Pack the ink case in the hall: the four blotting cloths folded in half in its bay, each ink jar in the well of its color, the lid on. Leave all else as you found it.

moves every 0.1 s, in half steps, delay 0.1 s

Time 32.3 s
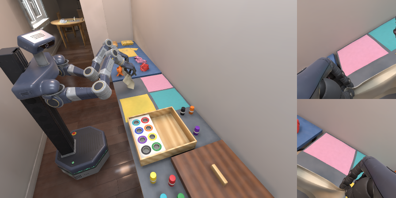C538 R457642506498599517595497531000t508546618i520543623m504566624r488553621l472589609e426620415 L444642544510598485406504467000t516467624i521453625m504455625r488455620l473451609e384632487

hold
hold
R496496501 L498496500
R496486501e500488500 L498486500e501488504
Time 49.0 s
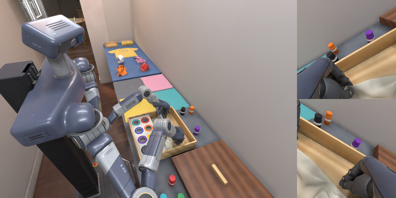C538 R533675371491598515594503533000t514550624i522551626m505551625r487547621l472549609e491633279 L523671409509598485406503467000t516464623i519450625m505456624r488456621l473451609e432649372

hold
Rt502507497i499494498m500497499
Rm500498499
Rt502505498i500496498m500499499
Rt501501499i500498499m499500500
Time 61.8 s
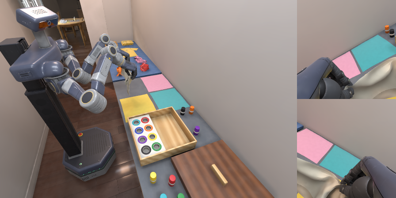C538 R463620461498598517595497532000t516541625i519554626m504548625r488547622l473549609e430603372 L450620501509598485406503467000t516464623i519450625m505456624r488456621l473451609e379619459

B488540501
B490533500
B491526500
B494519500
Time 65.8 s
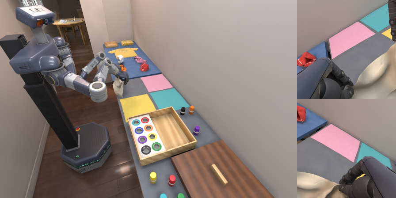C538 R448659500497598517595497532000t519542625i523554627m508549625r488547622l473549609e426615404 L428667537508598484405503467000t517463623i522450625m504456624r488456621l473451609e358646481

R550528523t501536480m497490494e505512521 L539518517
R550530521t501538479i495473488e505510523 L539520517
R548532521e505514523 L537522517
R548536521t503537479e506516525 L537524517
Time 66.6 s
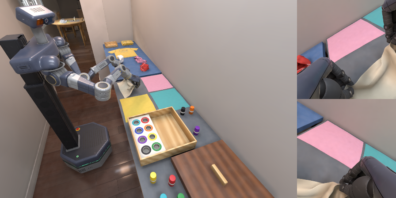C538 R469674508497598517595497532000t517542625i522554627m503546624r488547622l473549609e428621413 L444677543508598485405503468000t517463623i522450625m504456624r488456621l473451609e366646488

R539540519e503518532 L535528515t500487495m500502499
R532534514 L526522512t501485494i501514494
R522524509 L517516508t501486495
R511510505t502534481i496475488m502494496 L508506503t500487495i501513495
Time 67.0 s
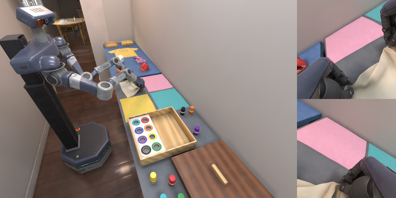C538 R478683512497598517595497532000t517543625i522554627m503546624r488547622l473549609e429625419 L452683546509598484405503467000t517463623i520450626m504456624r488456621l473451609e370646493

Rt502531484i496477490m502495497 L500502502
Rt500523489i497481492m502497498
Rt499518493i497484494m501498499
hold
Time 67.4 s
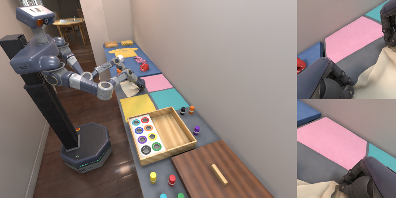C538 R478683512498598518595497532000t518542625i523553626m504546624r488547622l473549609e429625420 L452683547509598485406503467000t517463623i523451625m504456624r488456621l473451609e370646493

hold
hold
L496496499501498496500t499487496i497511496m500501499r500499500l499499501
L494492499503498492500t499496498i498500499m500491501r499491501l497491502
L492492497504498485500t498512501i499484502m500479503r498474503l497481502
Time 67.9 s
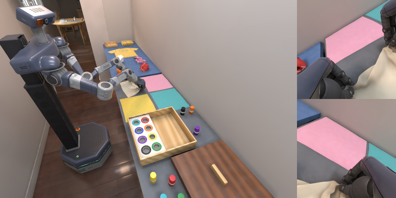C538 R478683512498598518595497532000t517542625i522554627m504547624r488547622l473549609e429625420 L452683546511598486406506467000t517464623i523451625m504456624r488455621l472450609e368647492

L489494495505498481500t498521501i499472501m499469503r499471502l499473500e467518483
L487494496507496477500t499522501i500473500m500478501r500476500l502479499e459524482
L485494496509496477500t499513500i499484498m501487498r502489498l502488499e453530484
L486496498506496485500t500505500i499493499m501493499r501494499l502493499
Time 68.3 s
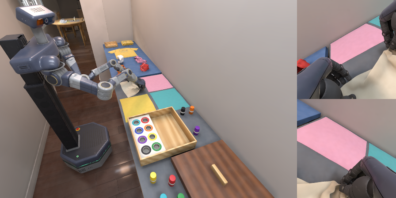C538 R478683512498598518595497532000t517542625i522554627m504547624r488547622l473549609e428625420 L451681546524597490408519465038t515481624i522428627m503428627r486426623l470425610e362651489

L488498502m500495499r501497499l501496499
L490502503
L490504503
L492504503
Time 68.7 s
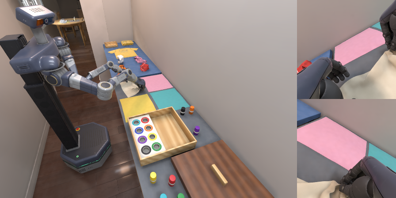C538 R478683512498598518595497532000t517542625i522554627m504547624r488547622l473549609e429625420 L449681546530595493410526464050t515486624i521421626m504421625r488420621l472418609e357655488

L494504501
L496504501
L498502500
L498502500
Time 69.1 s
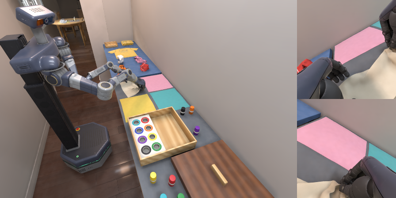C538 R478683512498598518595497532000t517542625i522554627m504547624r488547622l473549609e429625420 L448682546530595493410526464050t515486624i521421626m504421625r488420621l472418609e356655488

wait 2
L498498500
hold
L498502500
L498504500
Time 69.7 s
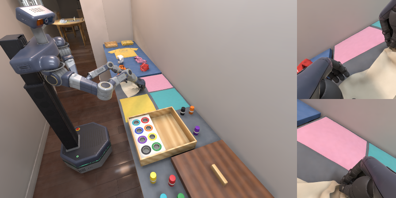C538 R478683512498598518595497532000t517542625i522554627m504547624r488547622l473549609e429625420 L448683546530595493410526464050t515486624i521421626m504421625r488420621l472418609e356655488

L498504500
hold
hold
hold
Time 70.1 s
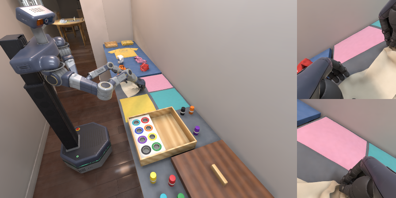C538 R478683512498598518595497532000t517542625i522554627m504547624r488547622l473549609e429625420 L448684546530595493410526464050t515486624i521421626m504421625r488420621l472418609e356656488

L504498501
L512498502
L519498503
L523498505
L525500504
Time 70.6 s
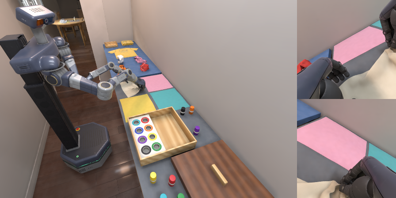C538 R478683512498598518595497532000t517542625i522554627m504547624r488547622l473549609e429625420 L451683547530595492410525464050t515486624i521421626m504421625r488420621l472418609e358655489

L527498504
L527498502
L525498503
L525498504
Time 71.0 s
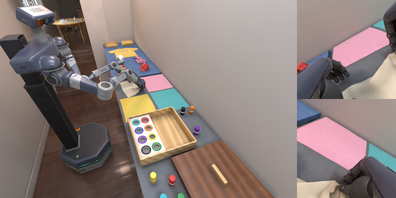C538 R478683512498598518595497532000t517542625i522554627m504547624r488547622l473549609e429625420 L457684547530595492410525464050t515486624i521421626m504421625r488420621l472418609e362652491

L525498503e523484509
L514500502e515488504
hold
hold
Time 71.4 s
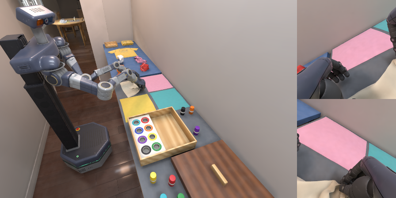C538 R478683512498598518595497532000t517542625i522554627m504547624r488547622l473549609e429625420 L462684548530595492410525464050t515486624i521421626m504421625r488420621l472418609e366650493

hold
L498502500
L498504500
L500502502t499499500
L505502503
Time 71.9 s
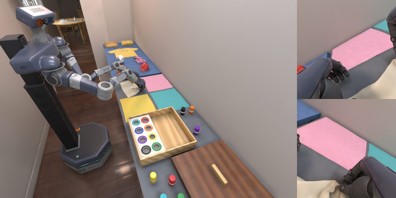C538 R478683512498598518595497532000t517542625i522554627m504547624r488547622l473549609e429625420 L463684548530595492410525464050t516486624i521421626m504421625r488420621l472418609e366650493

L511502505
L515502506
L519502505
L519502505t499498500
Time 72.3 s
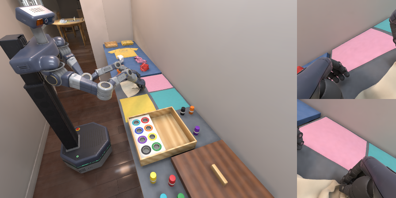C538 R478683512498598518595497532000t517542625i522554627m504547624r488547622l473549609e429625420 L465684548530595492410525464051t515487624i521421626m504421625r488420621l472418609e368649494

L519502505
L517502504t499497500
L517502506t500497500
L517502504
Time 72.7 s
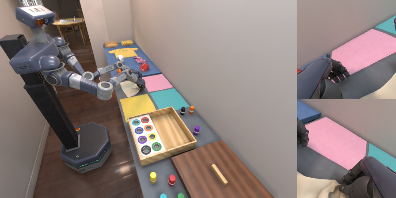C538 R478683512498598518595497532000t517542625i522554627m504547624r488547622l473549609e429625420 L470684549529595492410525464051t514487624i521421626m504421625r488420621l472418609e372647496

L510502503
Lt500496500
hold
Lt501496500
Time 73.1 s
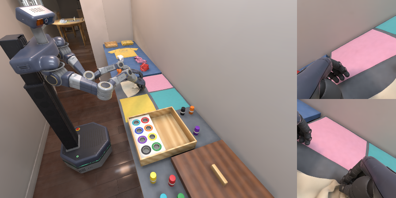C538 R478683512498598518595497532000t517542625i522554627m504547624r488547622l473549609e429625420 L471684550529595492410525464051t514487624i521421626m504421625r488420621l472418609e372646497

hold
hold
L498496500
Rt499514495i499488496m500501500r500503501l499503501 L498492500
Rt498499498i499502499m500512501r499511501l498510501 L500490500t500501500
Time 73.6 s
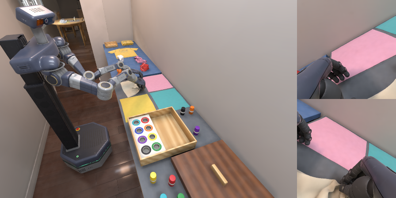C538 R478683512498598518595497532000t517542625i522554627m504547624r488547622l473549609e429625420 L471684550530595492410525464047t515483624i521421626m504421625r488420621l472418609e372647497

R496496501t498485499i499513499m500518501r499520500l500517501 L498488500t500502500
R496494501t498482500i499515500m500521502r500519499l500517500 L496488501
R498494500t499483500i500517499m500514500l501510499 L496490501
Rt499492500i500508499r501506500l501507499 L498494500t500501500
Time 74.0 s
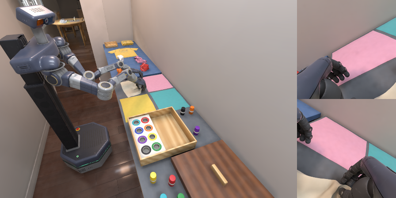C538 R478683512498598518595497532023t515528624i521565626m504566626r487567622l472567610e429625420 L471682550530595493410526464049t515485624i521421626m504421625r488420621l472418609e373646497

Rt500498500l501505499
hold
Rl500502500
R498494500 L496496503500502500500t500498500i500503500m500502500r500503500l500503500
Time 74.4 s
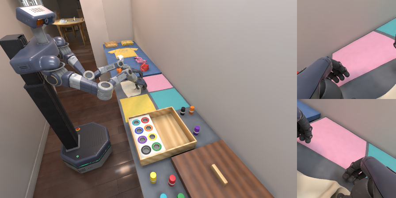C538 R478682512498598518595497532032t515523624i521570626m504571625r488570622l473572609e429625420 L471681550530595493410526464049t515485624i521421626m504421625r488420621l472418609e373646497

R498478498500498500500 L491482505499506504500t500494499m500501500e515484506
R499462496500494500500 L485466508497510508500t500497500i500503500m500503500l500504500
R501452492500486498500 L475456512496518513500t500496500i500503500m500501500r500504500l500504500
R498450488498480498500 L466456513498524514500t501487498i500508499m500504500r500505500l500504500
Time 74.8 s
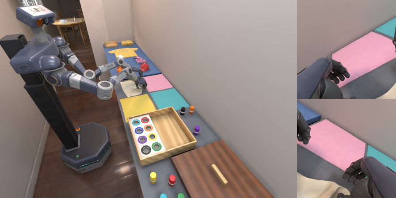C538 R478678512497598518594497534032t515523624i521570625m504571625r488570622l473573609e429623419 L470678550527596490408522468043t515481624i521423626m504422625r488423621l472421609e375643497

R492460485493476497500e501472478 L461464510502528516500t500497500i500504500m500504500
R483476482489472495500e501472482 L458474504507528517500t500499500i500502500m500504500r500503500l500503500
R477484479487472494500 L458482502510526515500t500501501i500501500m500501500l500502500
R471486478487472494500 L457486498514526512500t500494499i500505499m500501500
